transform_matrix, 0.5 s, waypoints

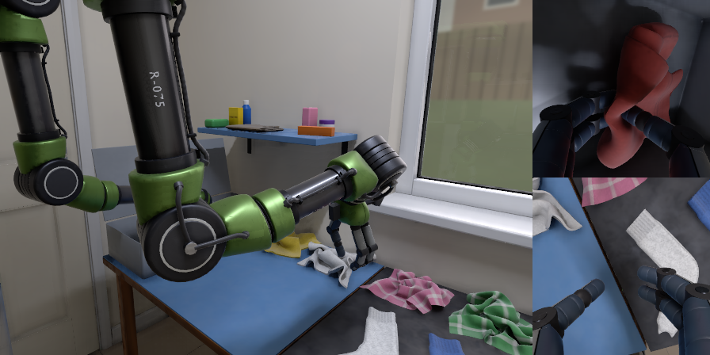R 486 -299 152, 17 0 -99, -34 -94 -6, 35, tips 0 -27 145, 12 26 146, -12 25 146. L 600 276 40, 53 0 -85, 85 -5 53, 0, tips 0 7 141, 12 -10 144, -12 -10 144. Base. Camera -126 -588 467, 74 64 -22, 65 -76 1
right matrix: 0.925 -0.339 0.171 0.486 -0.344 -0.939 -0.001 -0.299 0.161 -0.058 -0.985 0.152; gripper: 0.035; thumb: 0.000 -0.027 0.145; index: 0.012 0.026 0.146; middle: -0.012 0.025 0.146
left matrix: 0.046 0.845 0.532 0.600 0.999 -0.053 -0.001 0.276 0.027 0.532 -0.847 0.040; gripper: 0.000; thumb: 0.000 0.007 0.141; index: 0.012 -0.010 0.144; middle: -0.012 -0.010 0.144
base: 0.000 0.000 0.000

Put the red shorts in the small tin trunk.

right thumb: 0.000 -0.027 0.146
left matrix: 0.045 0.845 0.532 0.598 0.999 -0.052 -0.002 0.281 0.026 0.532 -0.846 0.040; gripper: 0.048; thumb: 0.000 0.034 0.145; index: 0.012 -0.032 0.146; middle: -0.012 -0.033 0.146
